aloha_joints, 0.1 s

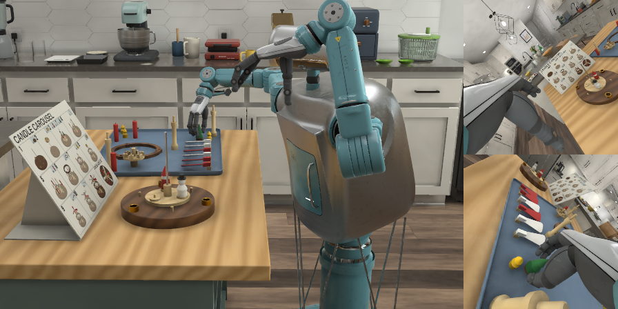R joints 103 112 -89 73 129 -82 -83, 308 -646 41, 0 1 -100, 76 65 1, 40, tips 15 19 124, 24 74 125, 7 75 125. L joints 112 60 -18 110 98 -114 27, 420 316 381, 23 -11 -97, -87 42 -26, 96, tips 15 12 123, 21 -106 124, 4 -106 125. Torso joints 145. Base. Camera 875 1480 626, -30 -91 -30, -95 31 0
[1.961, 1.050, -0.313, 1.928, 1.706, -1.989, 0.464, 1.00, 0.015, 0.012, 0.123, 0.021, -0.106, 0.124, 0.004, -0.106, 0.125, 1.791, 1.952, -1.556, 1.281, 2.259, -1.424, -1.447, 0.42, 0.015, 0.019, 0.124, 0.024, 0.074, 0.125, 0.007, 0.075, 0.125, 0.145, 0.000, 0.000, 0.000]

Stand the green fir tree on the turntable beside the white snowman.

[1.961, 1.050, -0.313, 1.928, 1.706, -1.989, 0.464, 1.00, 0.015, 0.012, 0.123, 0.021, -0.106, 0.124, 0.004, -0.106, 0.125, 1.792, 1.952, -1.570, 1.282, 2.264, -1.413, -1.455, 0.42, 0.015, 0.020, 0.124, 0.024, 0.074, 0.125, 0.007, 0.074, 0.125, 0.145, 0.000, 0.000, 0.000]
